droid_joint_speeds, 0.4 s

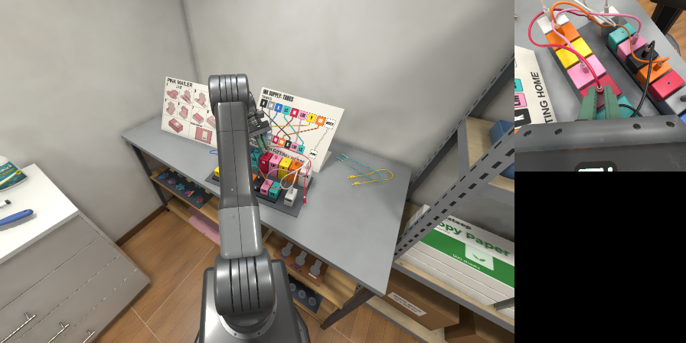R joints 0 62 51 -18 104 154, 607 -129 115, -58 -30 -75, -46 89 0, 11. Torso joints 428. Base. Head -7 44. Camera -88 -10 673, 71 -9 -70, -12 -99 0

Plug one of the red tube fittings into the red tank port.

[0.00, 0.01, -0.01, 0.00, 0.00, 0.00, 1.00, -0.001, 0.000, 0.000, 0.000, 0.00, 0.00]
